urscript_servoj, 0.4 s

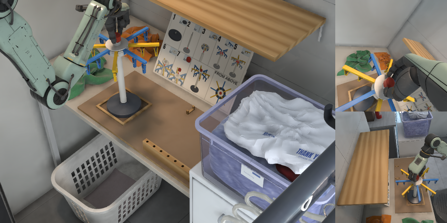R joints -24 10 124 20 -101 -24, 473 269 360, 0 -1 -100, 53 85 0, 34, tips 20 29 149, 31 82 150, 8 81 150, -13 48 80. Torso joints 840. Camera 22 -1264 1437, 28 68 -68, 91 -41 -3
servoj([-0.4245, 0.1711, 2.1680, 0.3449, -1.7711, -0.4242])
rq_move(180)
set_thumb([0.020, 0.029, 0.149])
set_index([0.031, 0.082, 0.150])
set_middle([0.008, 0.081, 0.150])
set_ring([-0.013, 0.048, 0.080])
set_torso([0.840])

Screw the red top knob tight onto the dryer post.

servoj([-0.3385, 0.2998, 1.9768, 0.6623, -1.9564, -0.8904])
rq_move(219)
set_thumb([0.019, 0.029, 0.149])
set_index([0.031, 0.075, 0.150])
set_middle([0.008, 0.079, 0.150])
